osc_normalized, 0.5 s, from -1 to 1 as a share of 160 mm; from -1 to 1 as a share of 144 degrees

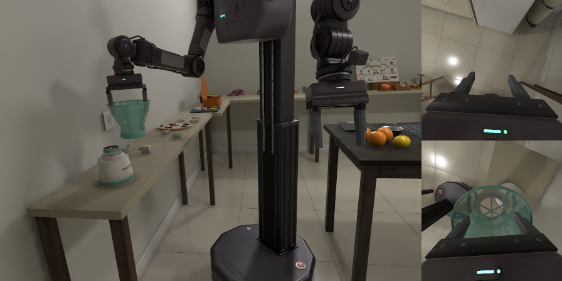R 543 -51 250, 0 0 -100, 94 -34 0, 100. L 293 578 215, 19 29 -94, 85 -53 1, 76. Base. Camera 800 902 383, -50 -82 -26, -84 53 -6

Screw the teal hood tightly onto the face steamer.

[0.001, 0.001, -0.001, 0.000, 0.000, 0.000, -0.91, 0.001, 0.000, 0.000, 0.000, 0.000, 0.000, -0.38, 0.000, 0.004, 0.008]
